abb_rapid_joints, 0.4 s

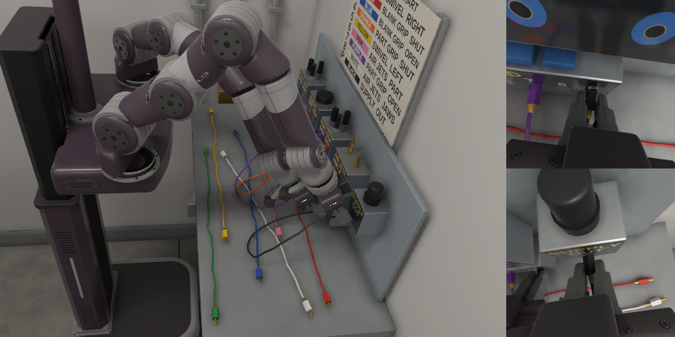R joints 20 49 -24 127 105 12 -124, 540 -314 175, 56 1 -83, 3 -100 0, 13. L joints -47 62 16 63 -78 29 113, 545 -187 61, 66 -3 -75, -5 -100 0, 14. Torso joints 784. Base. Camera 175 -955 888, 16 74 -65, 99 -13 9
T_ROB_R: MoveAbsJ [19.6,48.6,-23.9,126.6,105.3,12.0,-123.9], vmax, fine, tool0;
T_ROB_R: g_MoveTo 13.0;
T_ROB_L: MoveAbsJ [-47.5,62.1,16.5,62.7,-77.8,28.5,112.6], vmax, fine, tool0;
T_ROB_L: g_MoveTo 14.5;
Set_torso [784.0];
Set_base [0.0,0.0,0.0];

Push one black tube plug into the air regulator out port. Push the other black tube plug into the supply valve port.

T_ROB_R: MoveAbsJ [19.3,48.6,-23.2,125.3,103.4,11.6,-121.6], vmax, fine, tool0;
T_ROB_R: g_MoveTo 0.0;
T_ROB_L: MoveAbsJ [-47.2,62.8,16.2,62.1,-77.8,28.5,112.3], vmax, fine, tool0;
T_ROB_L: g_MoveTo 0.5;
